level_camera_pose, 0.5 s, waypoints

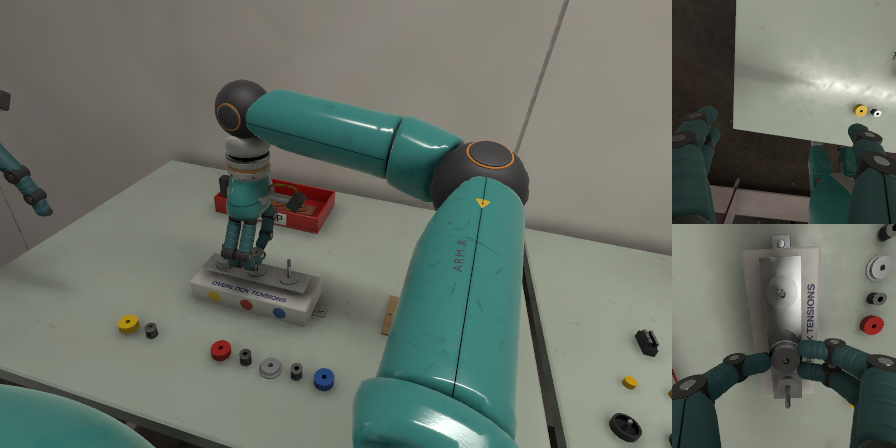R -102 397 502, 2 100 1, -27 1 -96, 23, tips 0 -20 130, 12 20 131, -12 19 131. L -456 302 478, 0 100 0, 99 0 -15, 126, tips 0 75 145, 12 -74 147, -12 -74 147. Base. Camera 482, 4 55 84, 100 -6 0
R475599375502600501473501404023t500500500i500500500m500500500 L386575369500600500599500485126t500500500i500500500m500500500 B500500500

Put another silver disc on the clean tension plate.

R475602375502600501473501404008t500509495i500493497m500492496
